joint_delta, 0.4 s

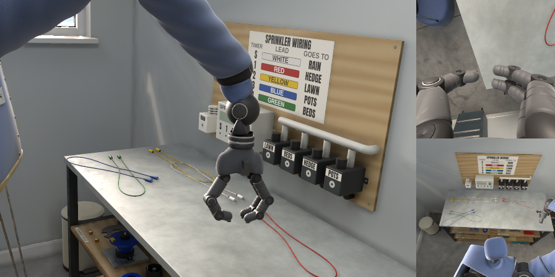R joints 128 35 -142 110 -59 17 150, 741 -321 1100, 1 -8 -100, 100 8 0, 24, tips 0 -24 159, 15 23 160, -15 23 160. Torso joints 801. Base. Camera 480 -1311 1583, 17 95 -27, 99 -16 6

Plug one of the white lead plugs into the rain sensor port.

R501497501501498500502500t500500500i500500500m500500500 B502584569
